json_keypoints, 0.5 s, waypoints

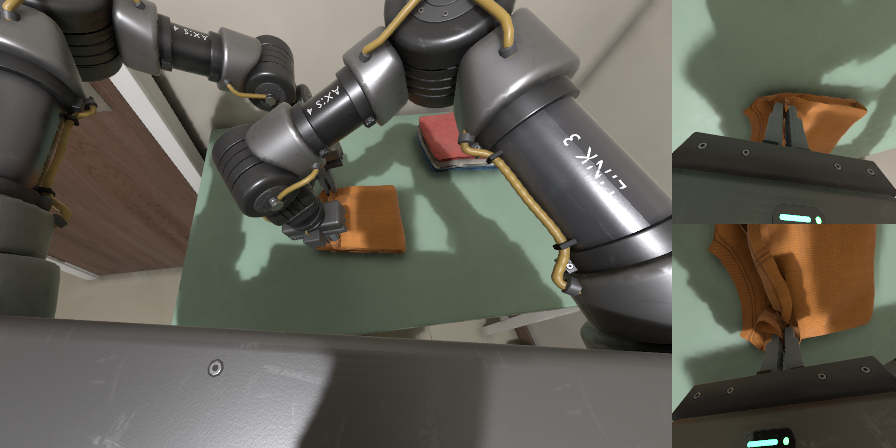R 378 27 38, 17 -31 -94, 4 -95 32, 5. L 517 38 39, -9 -32 -94, 5 -95 32, 6. Base. Camera 118 4 528, 51 3 -86, 5 -100 0
{"right": {"points": [357.6, 64.4, 150.5, 377.7, 39.2, 34.3, 378.8, 15.6, 42.3]}, "left": {"points": [527.3, 76.9, 151.6, 517.4, 26.0, 42.7, 516.2, 50.6, 34.4]}, "base": [0.0, 0.0, 0.000]}

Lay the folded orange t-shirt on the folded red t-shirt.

{"right": {"points": [357.7, 64.5, 150.0, 377.6, 45.0, 31.7, 379.3, 8.2, 44.5]}, "left": {"points": [527.5, 77.2, 151.8, 517.6, 20.8, 44.7, 515.8, 55.8, 32.8]}}
